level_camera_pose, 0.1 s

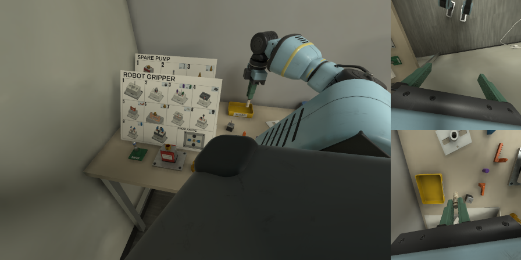R 241 363 628, -1 100 -1, 1 -1 -100, 11. L -317 235 27, 0 100 0, -56 0 -83, 110. Base. Head -56 42. Camera 530, 0 67 74, 100 0 0
R560591407499600499501499400011 L421559257500600500444500417110 B500500500 E500500

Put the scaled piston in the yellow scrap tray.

R561592419499600500490500401008
